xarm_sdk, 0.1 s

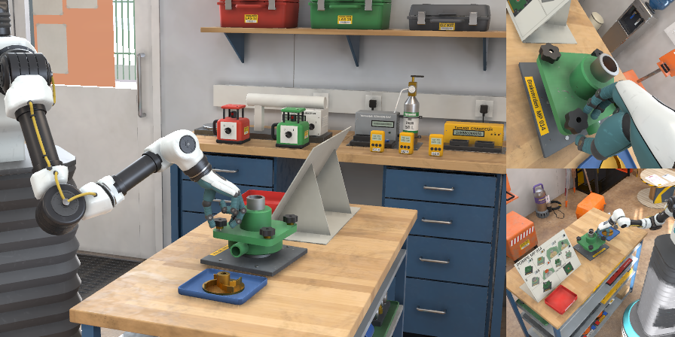R 419 -376 110, 0 -1 -100, 96 -26 0, 33, tips 17 21 124, 24 70 126, 6 69 125, -10 40 66, -21 39 60. Base. Camera -379 -1958 615, 48 86 -20, 87 -48 1
arm.set_servo_cartesian([418.8, -376.0, 110.5, 179.7, 0.6, 74.7])
arm.set_gripper_position(295)
arm.move_thumb(16.7, 20.8, 124.4)
arm.move_index(23.6, 69.6, 125.5)
arm.move_middle(6.1, 68.6, 125.3)
arm.move_ring(-9.8, 40.1, 65.8)
arm.move_little(-21.5, 39.1, 60.0)
base.move(0.0, 0.0, 0.0)

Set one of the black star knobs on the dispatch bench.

arm.set_servo_cartesian([403.7, -370.7, 108.7, 180.1, 0.2, 74.8])
arm.set_gripper_position(270)
arm.move_thumb(14.1, 24.6, 124.1)
arm.move_index(23.6, 69.4, 125.4)
arm.move_middle(5.9, 70.7, 125.8)
arm.move_ring(-10.0, 40.3, 66.2)
arm.move_little(-21.3, 39.1, 60.1)
base.move(0.5, -0.7, 0.0)
